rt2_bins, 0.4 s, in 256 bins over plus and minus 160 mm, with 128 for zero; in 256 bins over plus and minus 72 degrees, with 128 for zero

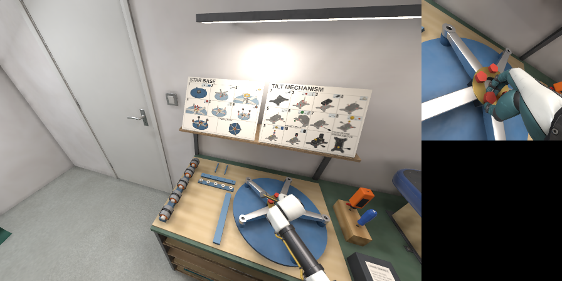R 392 -434 111, 1 1 -100, 72 -69 0, 19, tips 14 31 124, 24 65 125, 6 64 125, -10 43 56, -22 42 51. Base. Head -13 35. Camera 76 -24 817, 80 -18 -58, -22 -98 0

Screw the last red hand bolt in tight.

0 128 128 127 128 129 48 242 127 117 134 129 135 130 129 134 131 128 128 128 128 128 128 128 128 128 128 128
